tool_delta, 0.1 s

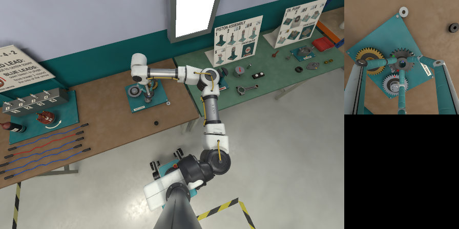R -173 845 499, 1 100 -1, -68 0 -74, 29, tips 0 -20 198, 19 11 199, -18 11 199. Base. Camera 958, 0 93 36, 100 0 0

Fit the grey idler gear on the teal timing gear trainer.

R457498497500499455485t500521492i471483487m528483487
